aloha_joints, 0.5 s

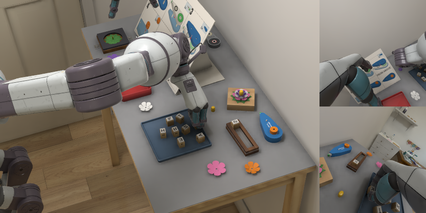R joints -18 137 41 104 87 -93 142, 738 -374 885, 0 0 -100, -3 -100 0, 6, tips 21 39 153, 24 76 154, 9 54 89. L joints 153 22 -82 107 83 -97 83, 655 -93 1175, 0 0 -100, -100 0 0, 119, tips 21 14 152, 30 -130 154, 6 -130 154. Torso joints 285. Camera 249 -1469 2117, 23 68 -70, 92 -38 -6
[2.674, 0.389, -1.425, 1.864, 1.444, -1.694, 1.457, 1.00, 0.021, 0.014, 0.152, 0.030, -0.130, 0.154, 0.006, -0.130, 0.154, -0.315, 2.396, 0.724, 1.815, 1.527, -1.620, 2.477, 0.05, 0.021, 0.039, 0.153, 0.024, 0.076, 0.154, 0.009, 0.054, 0.089, 0.285]

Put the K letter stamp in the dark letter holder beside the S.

[2.674, 0.389, -1.425, 1.864, 1.444, -1.694, 1.457, 1.00, 0.021, 0.014, 0.152, 0.030, -0.130, 0.154, 0.006, -0.130, 0.154, -0.278, 2.395, 0.730, 1.811, 1.550, -1.645, 2.451, 0.00, 0.022, 0.051, 0.149, 0.026, 0.063, 0.150, 0.009, 0.054, 0.083, 0.285]
